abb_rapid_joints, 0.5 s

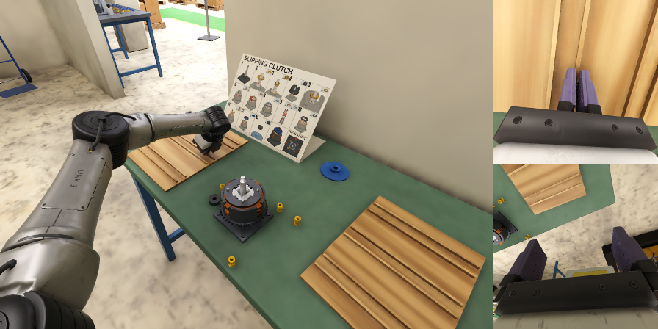R joints 128 7 -104 66 -52 99 -123, 534 1 392, 0 0 -100, 0 -100 0, 94. L joints 99 76 -118 67 -111 77 102, 437 763 31, -13 48 -87, 97 26 0, 6. Torso joints 261. Base. Camera 204 72 569, 39 65 -65, 86 -52 0
T_ROB_R: MoveAbsJ [128.4,7.4,-103.8,65.9,-52.1,98.8,-123.2], vmax, fine, tool0;
T_ROB_R: g_MoveTo 94.0;
T_ROB_L: MoveAbsJ [98.8,76.1,-118.1,67.4,-110.7,77.2,102.3], vmax, fine, tool0;
T_ROB_L: g_MoveTo 5.7;
Set_torso [260.9];
Set_base [0.0,0.0,0.0];

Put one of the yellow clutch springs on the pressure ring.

T_ROB_L: MoveAbsJ [98.8,76.2,-118.1,67.5,-110.9,77.2,102.5], vmax, fine, tool0;
T_ROB_L: g_MoveTo 17.7;
